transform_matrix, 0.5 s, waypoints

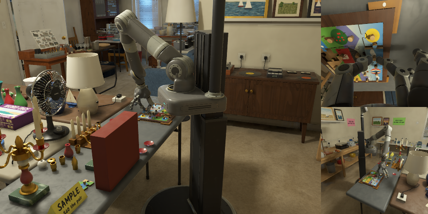R 154 -487 52, -19 -20 -96, 73 -69 0, 7, tips 0 -17 176, 30 105 171, 0 14 178, -30 108 170. Base. Camera 480 1321 722, -22 -92 -34, -97 24 -2
matrix: 0.660 0.727 -0.189 0.154 0.699 -0.687 -0.200 -0.487 -0.275 0.000 -0.961 0.052; gripper: 0.007; thumb: 0.000 -0.017 0.176; index: 0.030 0.105 0.171; middle: 0.000 0.014 0.178; ring: -0.030 0.108 0.170
base: 0.000 0.000 0.000

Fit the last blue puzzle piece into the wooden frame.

matrix: 0.658 0.729 -0.188 0.156 0.701 -0.684 -0.202 -0.486 -0.276 0.002 -0.961 0.049; gripper: 0.000; thumb: 0.000 -0.013 0.174; index: 0.030 0.105 0.170; middle: 0.000 0.008 0.175; ring: -0.030 0.114 0.166
base: 0.000 0.000 -0.001
